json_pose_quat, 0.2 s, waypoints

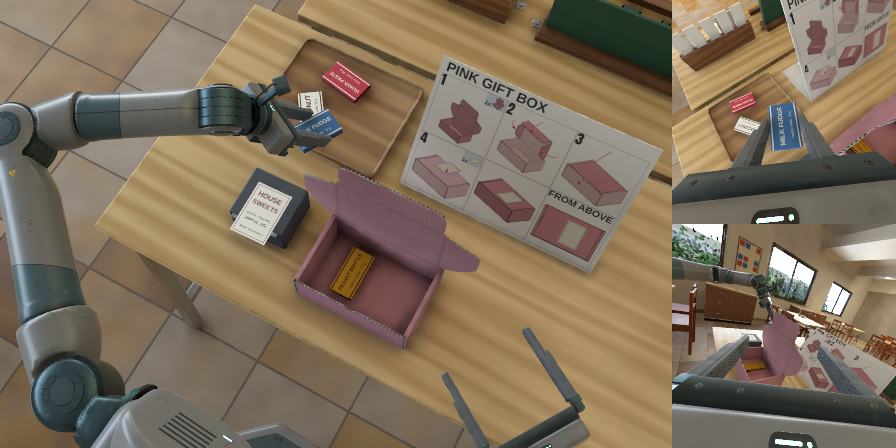R 439 -249 305, 52 85 -7, 85 -51 16, 128. L 688 226 207, 56 -28 -78, -45 -89 0, 54. Base. Camera 90 -230 1486, 32 23 -92, 53 -85 -3
{"right": {"position": [0.439, -0.249, 0.305], "rotation": [0.283, -0.608, -0.407, -0.620], "gripper": 0.128}, "left": {"position": [0.688, 0.226, 0.207], "rotation": [0.076, 0.919, -0.217, 0.320], "gripper": 0.054}, "base": [0.000, 0.000, 0.000]}

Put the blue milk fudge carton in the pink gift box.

{"right": {"position": [0.440, -0.249, 0.305]}, "left": {"position": [0.632, 0.214, 0.243], "rotation": [0.073, 0.923, -0.211, 0.314], "gripper": 0.045}}
